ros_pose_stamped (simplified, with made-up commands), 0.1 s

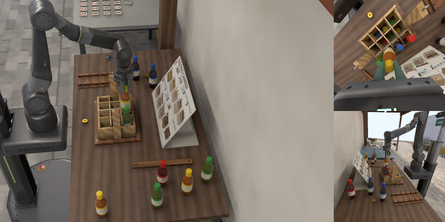R 480 22 261, 0 0 -100, 56 83 0, 25. Base. Camera 438 -1366 1500, 13 69 -71, 99 -14 4
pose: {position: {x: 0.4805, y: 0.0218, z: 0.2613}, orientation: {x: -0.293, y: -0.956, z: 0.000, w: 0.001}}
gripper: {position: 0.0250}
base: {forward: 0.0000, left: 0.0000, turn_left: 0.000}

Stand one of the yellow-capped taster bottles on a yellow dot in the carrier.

pose: {position: {x: 0.4813, y: 0.0219, z: 0.2583}, orientation: {x: -0.293, y: -0.956, z: -0.001, w: 0.001}}
gripper: {position: 0.0000}
base: {forward: 0.0001, left: 0.0000, turn_left: 0.000}
